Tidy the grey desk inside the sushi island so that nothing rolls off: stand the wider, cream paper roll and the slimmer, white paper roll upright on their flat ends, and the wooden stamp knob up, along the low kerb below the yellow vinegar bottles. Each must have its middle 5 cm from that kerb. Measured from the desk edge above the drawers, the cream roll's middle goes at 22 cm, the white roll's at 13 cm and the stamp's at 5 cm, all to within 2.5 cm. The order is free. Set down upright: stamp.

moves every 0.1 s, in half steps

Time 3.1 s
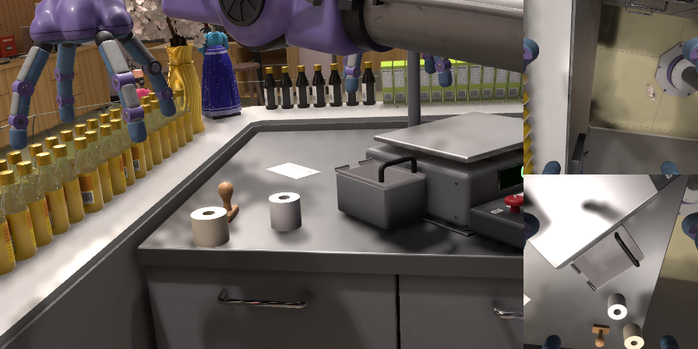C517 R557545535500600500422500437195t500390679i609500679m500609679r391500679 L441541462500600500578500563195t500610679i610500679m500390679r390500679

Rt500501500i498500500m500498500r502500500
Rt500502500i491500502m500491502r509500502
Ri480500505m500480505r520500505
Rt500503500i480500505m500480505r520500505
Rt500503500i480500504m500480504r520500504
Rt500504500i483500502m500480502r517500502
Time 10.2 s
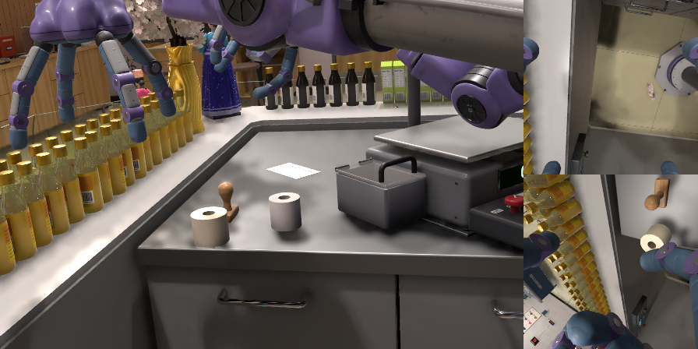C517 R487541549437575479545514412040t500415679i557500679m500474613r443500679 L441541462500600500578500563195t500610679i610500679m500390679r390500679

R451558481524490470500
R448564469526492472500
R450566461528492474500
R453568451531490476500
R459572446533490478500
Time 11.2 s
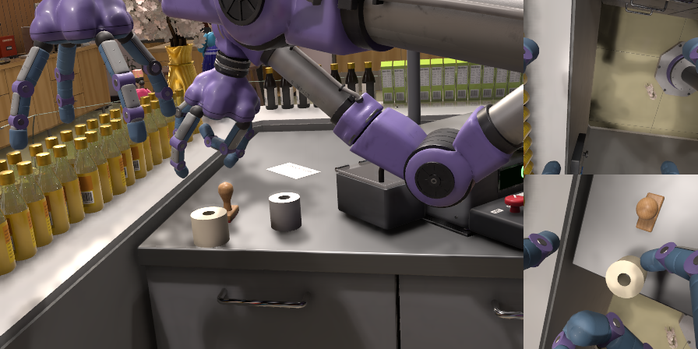C517 R470579525467592519567537436040t500415679i557500679m500474613r443500679 L441541462500600500578500563195t500610679i610500679m500390679r390500679

R516552463526494502500
R513530481514498501500
R506510494
hold
R500500500
hold
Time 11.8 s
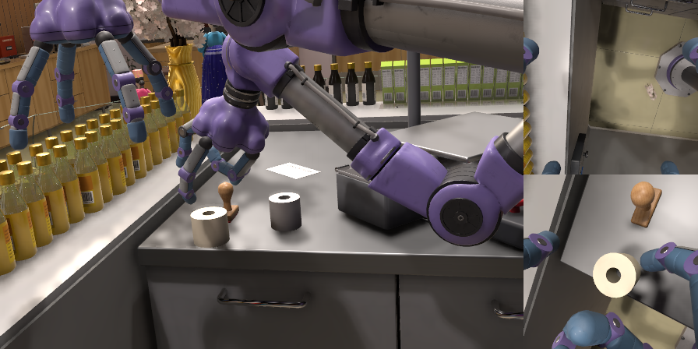C517 R472586521465589529568545442040t500415679i557500679m500474613r443500679 L441541462500600500578500563195t500610679i610500679m500390679r390500679

R496514502
R492536506
R489556511
R487564513
R487558513
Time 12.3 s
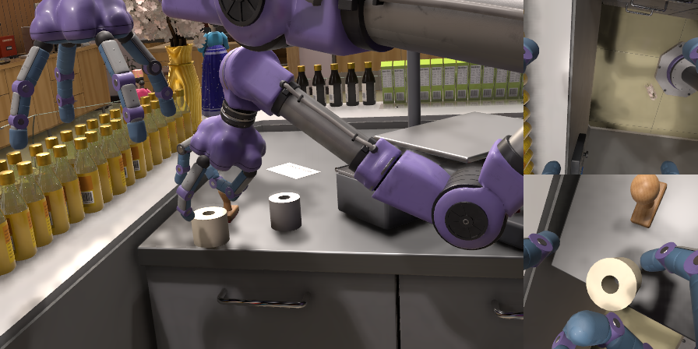C517 R470594522466589529568545442040t500415679i557500679m500474613r443500679 L441541462500600500578500563195t500610679i610500679m500390679r390500679

R491546509
R494530506
hold
hold
hold
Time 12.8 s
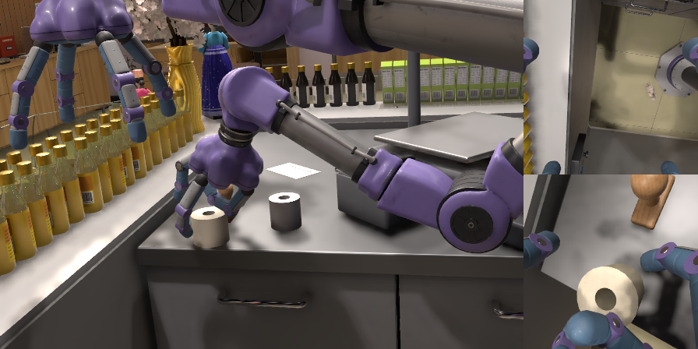C517 R468603524466589529568545442040t500415679i557500679m500474613r443500679 L441541462500600500578500563195t500610679i610500679m500390679r390500679

hold
Ri489500501r511500501
Ri492500503r508500503
Ri491500502r509500502
Ri489500500r511500500
Ri487500498r513500498
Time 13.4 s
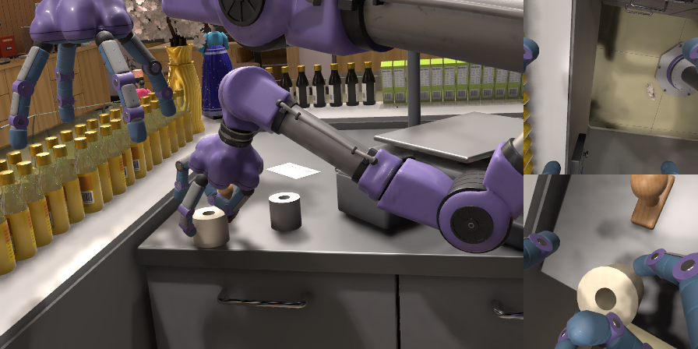C517 R468603524465589529568545442040t500415679i546500681m500474613r454500681 L441541462500600500578500563195t500610679i610500679m500390679r390500679

Ri487500498r513500498
Ri487500497r514500497
Ri486500497r514500497
hold
Ri486500496
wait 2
R491472513
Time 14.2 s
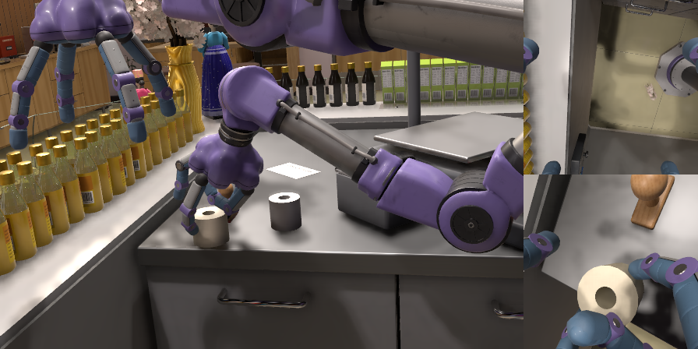C517 R468602524465589529568545442040t500415679i541500682m500474613r459500682 L441541462500600500578500563195t500610679i610500679m500390679r390500679

R483448523
R485454519
R496482506
R500496500
hold
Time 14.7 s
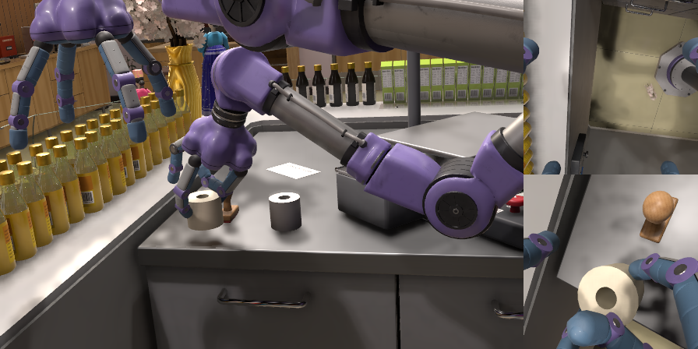C517 R466595527466589529568545442040t500415679i541500682m500474613r459500682 L441541462500600500578500563195t500610679i610500679m500390679r390500679

hold
R476478534
R454458569
R450456593
R462476598
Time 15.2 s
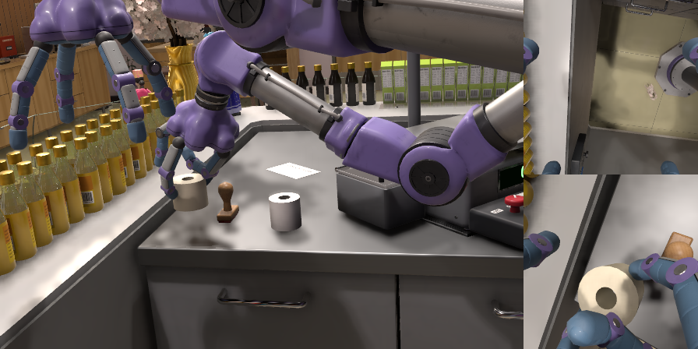C517 R458589541466590529568544442040t500415679i541500682m500474613r459500682 L441541462500600500578500563195t500610679i610500679m500390679r390500679

R478494608502500502500
R491512611
R505528610
R512540601
R513546581
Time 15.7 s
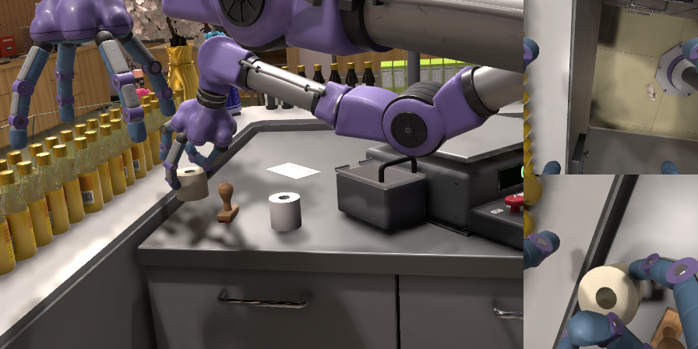C517 R457595568466590529568544442040t500415679i541500682m500474613r459500682 L440541462500600500578500563195t500610679i610500679m500390679r390500679

R510546560
R504542534
R503532516
R502520506
hold
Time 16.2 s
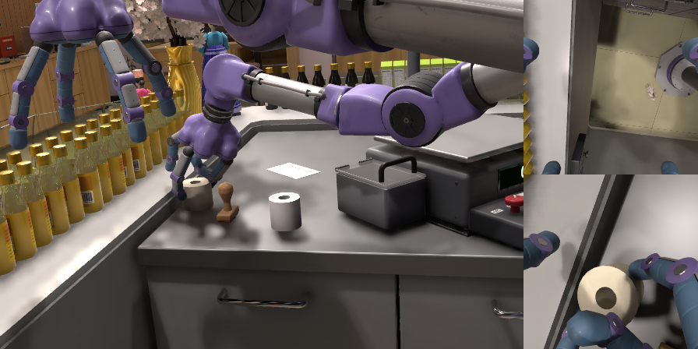C517 R458602575465589529568546442040t500415679i541500682m500474613r459500682 L441541462500600500578500563195t500610679i610500679m500390679r390500679

hold
hold
Ri511500500r489500500
Ri510501500r490501500
Ri510501499r490501499
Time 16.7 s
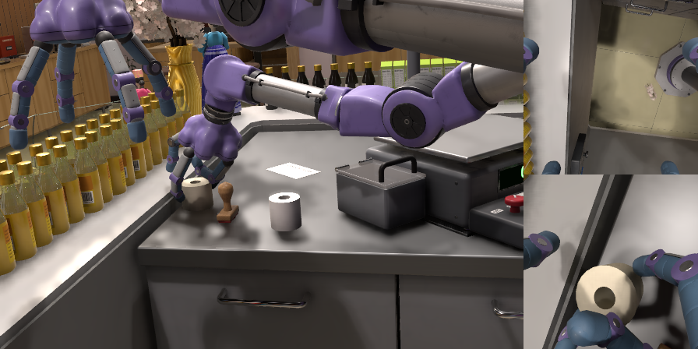C517 R458603575465589529568546442040t500415679i547500682m500474613r453499682 L441541462500600500578500563195t500610679i610500679m500390679r390500679

Ri509500499r491501499
Ri505500498r495500498
hold
hold
Rr500500499
Ri500500499
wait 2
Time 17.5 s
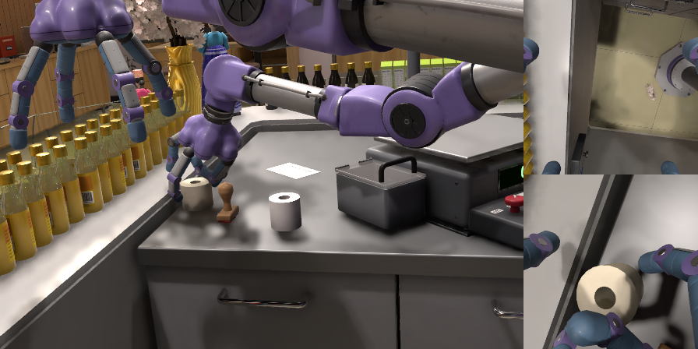C517 R458603575465589530568546442040t500415679i554500679m500474613r446500679 L441541462500600500578500563195t500610679i610500679m500390679r390500679

R511474489
R523450475500502500500
R536442462500510500500
R543452451502518500500
R547464445502526500500
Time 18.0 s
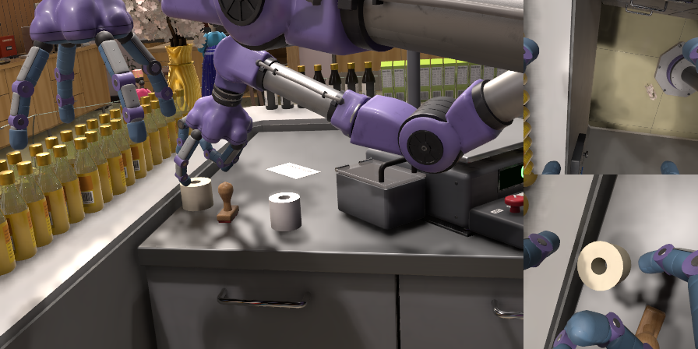C517 R466591566467588534562547437040t500415679i554500679m500474613r446500679 L441541462500600500578500563195t500610679i610500679m500390679r390500679

R545474445502534500500
R543484447502536500500
R543488445502536500500
R545490445502536500500
R545490445502538500500
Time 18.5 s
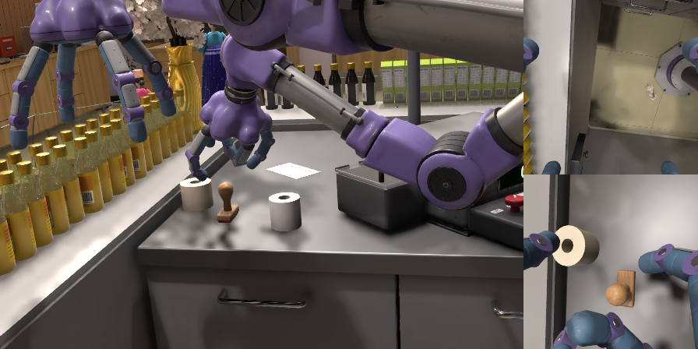C517 R478587553478587545538550422040t500415679i554500679m500474613r446500679 L441541462500600500578500563195t500610679i610500679m500390679r390500679

R547492445502538500500
R545492445504536500500
R545492447504536498500
R547492447502538498500
R547492449502538500500
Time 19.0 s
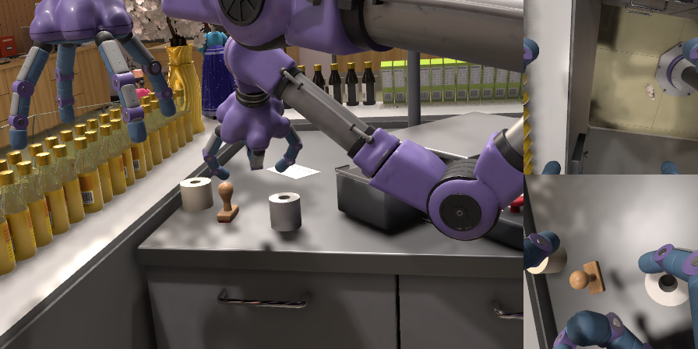C517 R491585539493585552511553416040t500415679i554500679m500474613r446500679 L441541462500600500578500563195t500610679i610500679m500390679r390500679

R549492449504536500500
R551502451502532500500
R553510455502526498500
R540512470500516498500
hold
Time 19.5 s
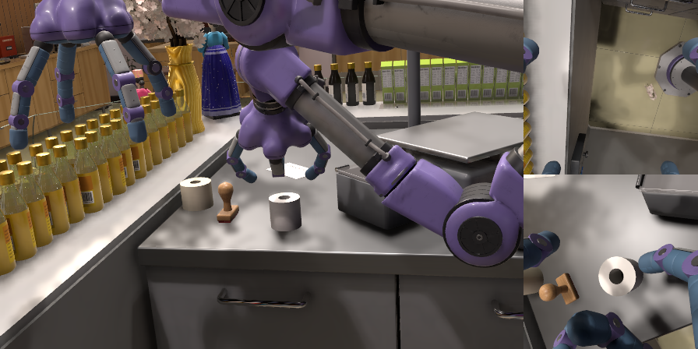C517 R503585529504584555492555417040t500415679i554500679m500474613r446500679 L441541462500600500578500563195t500610679i610500679m500390679r390500679

hold
hold
hold
R500524508
R501548516
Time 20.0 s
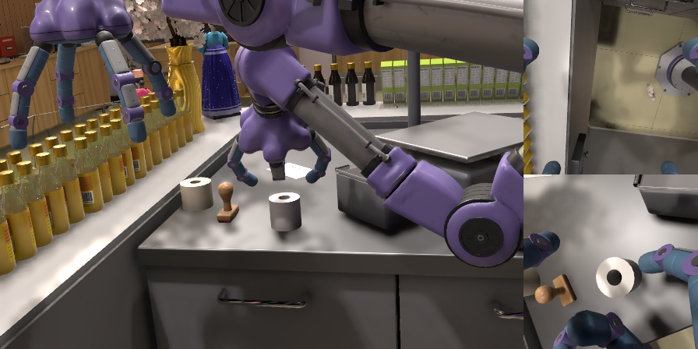C517 R503587529505584554492554416040t500415679i554500679m500474613r446500679 L441541462500600500578500563195t500610679i610500679m500390679r390500679

R503562522
R503562522
R503552518
R503538514
R500518508
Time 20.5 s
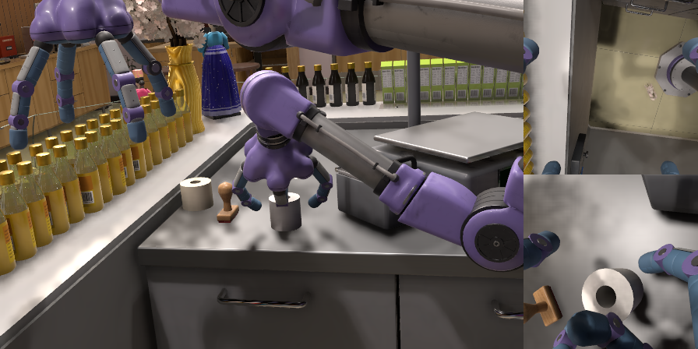C517 R504602535505584554492554416040t500415679i554500679m500474613r446500679 L441541462500600500578500563195t500610679i610500679m500390679r390500679

R500506502
hold
hold
Ri492500502r508500502
hold
Ri491500502r510500501
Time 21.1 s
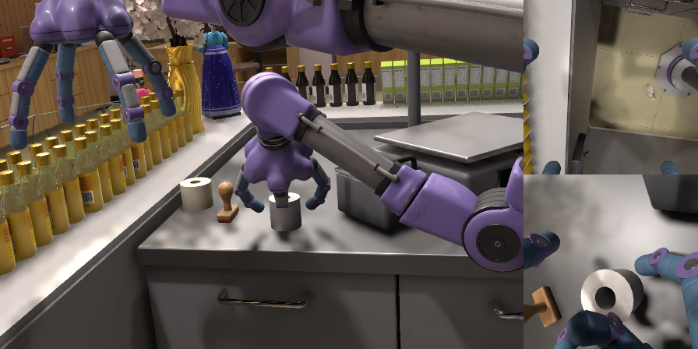C517 R504602535505584554492554416040t500415679i548500681m500474613r452500681 L441541462500600500578500563195t500610679i610500679m500390679r390500679

Ri489500500r512500499
Ri487500499r513500498
Ri487500498r513500498
Ri486500497r513500498
Ri485499495r514500496
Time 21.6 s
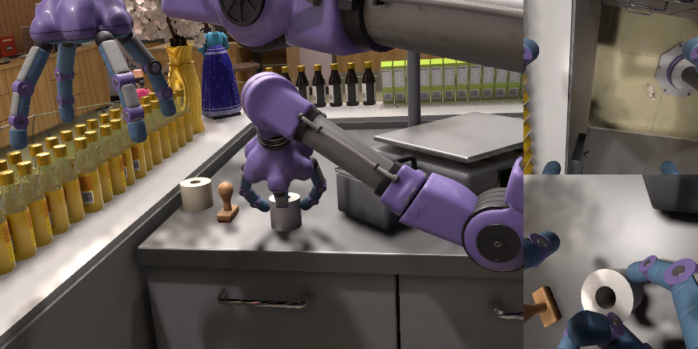C517 R504602535505584554492554416040t500415679i537500681m500474613r463500681 L441541462500600500578500563195t500610679i610500679m500390679r390500679

hold
hold
R482476499500498500500i485500495
R468454500500494500500
R472458500
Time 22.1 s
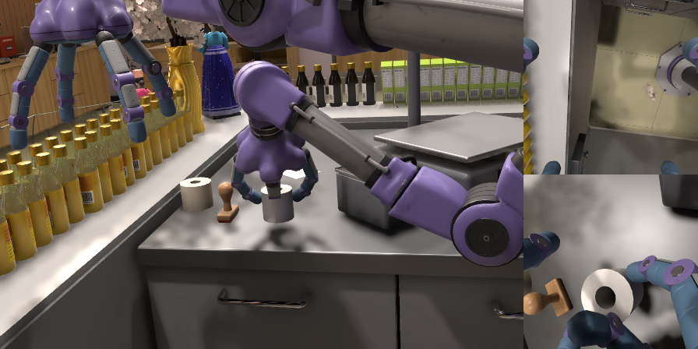C517 R500597535504584554494554416040t500415679i537500681m500474613r463500681 L441541462500600500578500563195t500610679i610500679m500390679r390500679

hold
R500498500
hold
hold
R468484498500486500500
R436472498500470500500
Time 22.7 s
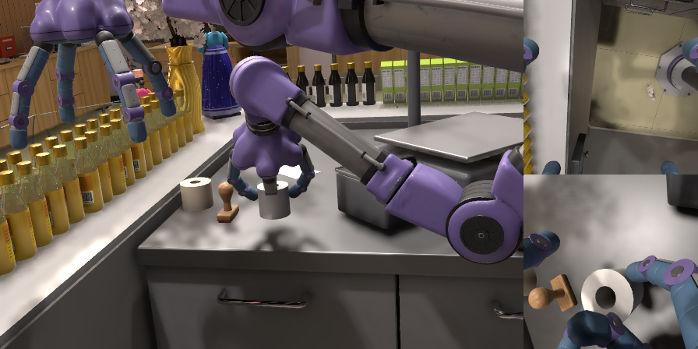C517 R497594534502584554498554416040t500415679i537500681m500474613r463500681 L441541462500600500578500563195t500610679i610500679m500390679r390500679

R422470497500462500500
R424478497500462500500
R422482501502462502500
R422484505502460502500
R425490513500460502500
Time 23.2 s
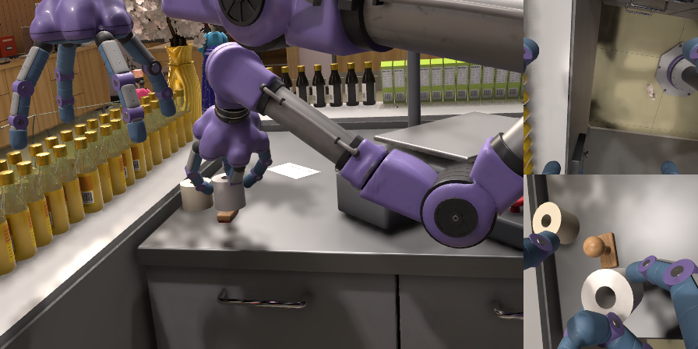C517 R475589534484584552526554420040t500415679i537500681m500474613r463500681 L441541462500600500578500563195t500610679i610500679m500390679r390500679

R425494523500462502500
R430504536500462502500
R439512546500460502500
R449524557500462502500
R456534561500464502500
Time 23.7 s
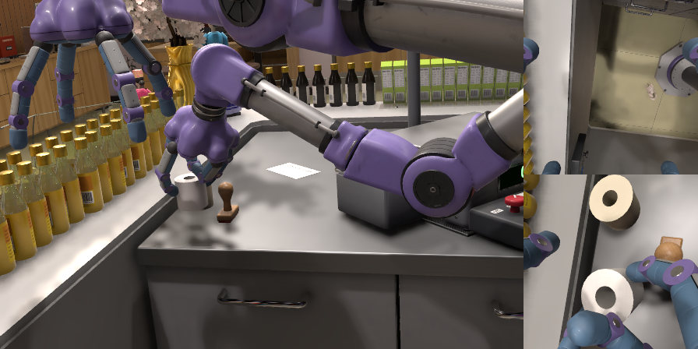C517 R458591544468584543552554434040t500415679i537500681m500474613r463500681 L441541462500600500578500563195t500610679i610500679m500390679r390500679

R465542554500474504500
R476546540500486504500
R487542523
R495532510
R498518502
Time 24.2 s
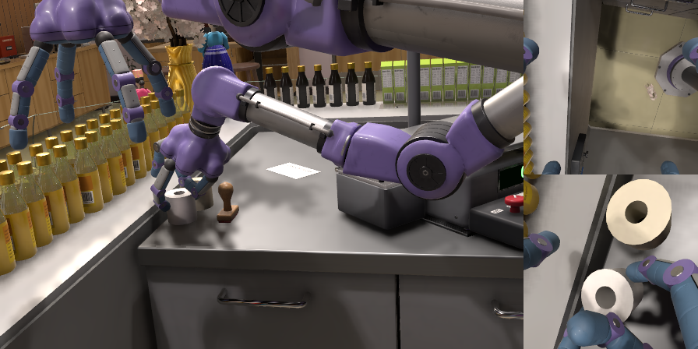C517 R452601552462584538559554440040t500415679i537500681m500474613r463500681 L441541462500600500578500563195t500610679i610500679m500390679r390500679

R500506500
hold
hold
Ri510500500r490500500
Ri509500499r491500499
hold
